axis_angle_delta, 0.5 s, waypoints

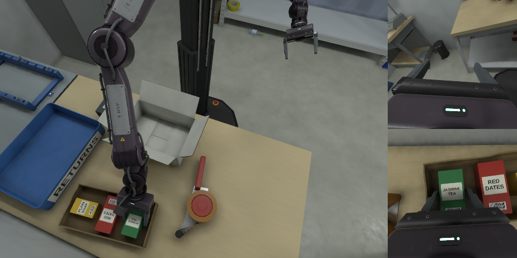R 394 -686 33, 32 -43 -85, -81 -59 0, 68. L 289 299 154, 72 -54 -43, -69 -58 -43, 110. Base. Camera 577 -576 834, -37 30 -88, 63 78 1

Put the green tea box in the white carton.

right position: 0.0 0.0 0.0; gripper: 2.9
left position: 0.0 0.0 0.0; rotation: -0.49 0.87 -0.07 0.1
base: 0.0 0.0 0.0
